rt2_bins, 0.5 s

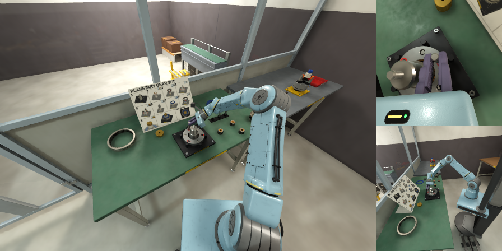R 596 192 109, -15 81 -56, 98 18 -1, 10. Base. Head 2 46. Camera 20 187 672, 70 2 -72, 3 -100 0

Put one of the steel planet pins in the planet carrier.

0 128 129 118 130 128 128 254 128 128 128 128 128
